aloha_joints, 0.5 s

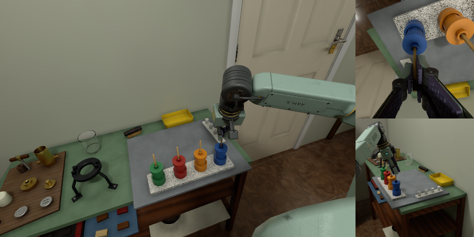R joints 53 100 -69 129 -88 95 -103, 643 79 176, 35 0 -94, 0 100 0, 4. Torso joints 582. Base. Camera 184 201 596, 80 6 -60, 1 -100 -8
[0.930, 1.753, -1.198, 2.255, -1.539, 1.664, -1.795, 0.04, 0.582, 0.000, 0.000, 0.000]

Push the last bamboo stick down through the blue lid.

[0.937, 1.716, -1.279, 2.292, -1.613, 1.623, -1.776, 0.00, 0.582, 0.000, 0.000, 0.000]
